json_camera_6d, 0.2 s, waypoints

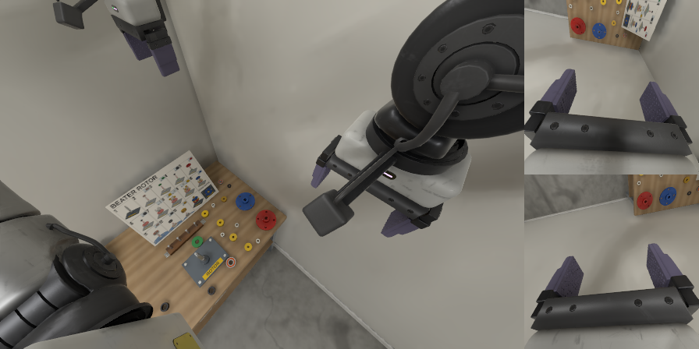R 126 29 242, 0 55 83, -74 -56 37, 94. L -229 -248 385, 0 55 83, -74 -56 37, 94. Base. Camera 960, 0 -55 -83
{"right": {"position": [0.126, 0.029, 0.242], "rotation": [-0.668, 0.619, -0.412, -0.744, -0.557, 0.370], "gripper": 0.094}, "left": {"position": [-0.229, -0.248, 0.385], "rotation": [-0.669, 0.619, -0.412, -0.744, -0.556, 0.371], "gripper": 0.094}, "base": [0.000, 0.000, 0.000]}

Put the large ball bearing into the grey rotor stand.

{"right": {"position": [0.126, 0.029, 0.242], "rotation": [-0.668, 0.619, -0.412, -0.744, -0.557, 0.370], "gripper": 0.094}, "left": {"position": [-0.239, -0.232, 0.419], "rotation": [-0.668, 0.619, -0.413, -0.744, -0.556, 0.371], "gripper": 0.094}, "base": [0.000, 0.000, 0.000]}
